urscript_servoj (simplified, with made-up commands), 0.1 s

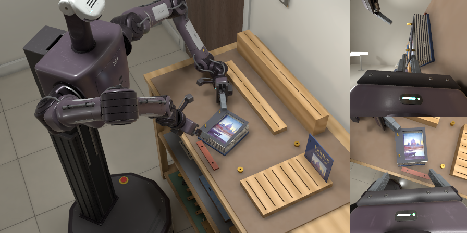R joints 123 6 -132 122 -18 -14 -56, 384 102 153, 25 51 -83, 94 -31 9, 110. L joints 28 76 -89 82 43 58 161, 422 311 73, 45 -89 -7, -3 7 -100, 12. Torso joints 764. Base. Camera 874 -925 1498, -32 59 -74, 90 42 -6
right: servoj([2.1470, 0.1005, -2.2984, 2.1246, -0.3130, -0.2371, -0.9722])
right: rq_move(0)
left: servoj([0.4923, 1.3235, -1.5532, 1.4344, 0.7504, 1.0205, 2.8160])
left: rq_move(227)
set_torso([0.764])
set_base([0.000, 0.000, 0.0000])

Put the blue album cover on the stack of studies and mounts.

left: servoj([0.5223, 1.4003, -1.5791, 1.4699, 0.6763, 1.0248, 2.7695])
set_base([0.000, 0.000, 0.0002])
